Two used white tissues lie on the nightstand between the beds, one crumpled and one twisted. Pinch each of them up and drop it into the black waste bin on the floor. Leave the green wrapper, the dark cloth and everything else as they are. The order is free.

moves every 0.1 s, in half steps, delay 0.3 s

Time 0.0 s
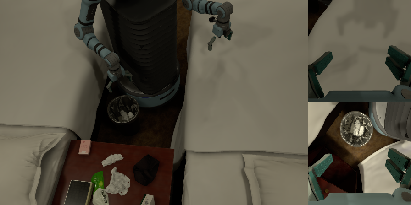C559 R425818469500600500579500562120e385751513 L565781506500600500579500562120e530743551

hold
R501496488497502499500 L503498497499500498500
R502492471496506500493 L509496491497500497500
R504486450491510500500 L517492484493500494500
R508478433487512499492 L522490480492500492500
R509472417483516497500 L525482478490498491500
R508470409483518497492 L527474477490498491500
R508466405482520495500 L527466477490500491500
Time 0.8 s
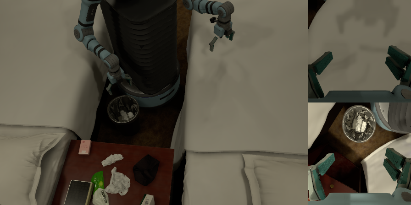C559 R426816461500600495582502557111e386751509 L568780503503600497579499562120e531742550

R508464405481520496494 L524466481492500492500
R505462404479520496500 L522462481492498492500
R504460406481520496493 L520462485492498492500
R504458406480520494500 L520460485492500492500
R501456410480520494492 L518460487495500493500
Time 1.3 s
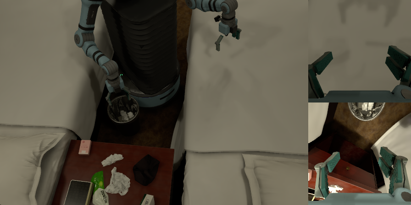C559 R428806433502598478592507539093e390748493 L575771497511599488578499563120e535738547

R501454410480520494500 L517458488495498493500
R501450408478520495493 L517458488493498494500
R499448409477520493500 L518458487493500494500
R497448414479520492500 L518458487493500494500
R496444412479522492500 L518456487492500492500
